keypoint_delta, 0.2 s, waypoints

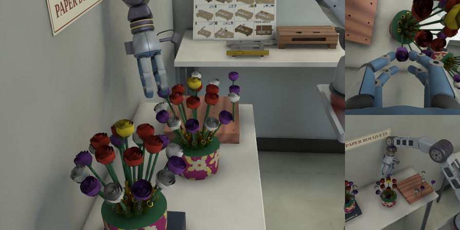R -63 410 913, 16 92 -36, 19 -39 -90, 24, tips 18 -21 147, 18 19 147, -18 20 146, -18 -18 146. Camera 575, -2 47 88, 100 5 0

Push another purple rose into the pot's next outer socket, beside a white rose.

R500502499503494486497506515t500506498i500491497m500493498r500506498
